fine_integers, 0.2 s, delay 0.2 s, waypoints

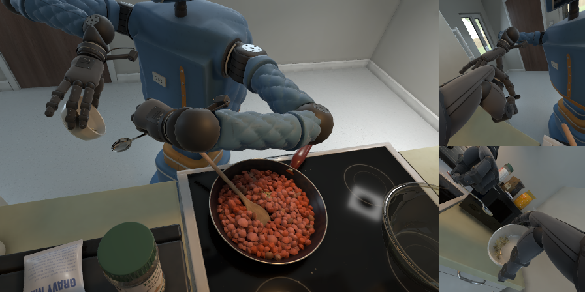R 513 53 215, 48 13 -87, 71 53 47, 96, tips 11 -14 120, 29 110 121, 6 107 127, -22 144 97. L 443 212 215, -33 -30 -90, -4 95 -30, 0, tips 17 -36 108, 24 -51 109, 6 -44 68, -13 -41 61. Camera 772 538 644, -61 -31 -73, -52 85 8
51317,5314,21455,12735,24004,4972,9600,1112,-1392,12012,2947,10961,12102,560,10681,12740,-2185,14390,9684,44330,21179,21457,-146,-27700,4349,0,1684,-3573,10763,2430,-5116,10872,560,-4366,6846,-1332,-4139,6131

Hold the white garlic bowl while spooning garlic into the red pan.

51367,5280,21507,12784,24022,4827,9150,1181,340,12490,2804,9800,12497,560,9405,12839,-2163,14402,9672,39317,20520,25581,837,-25190,6878,54,1808,-3953,10509,2433,-4835,10740,560,-4367,6816,-1334,-4137,6140
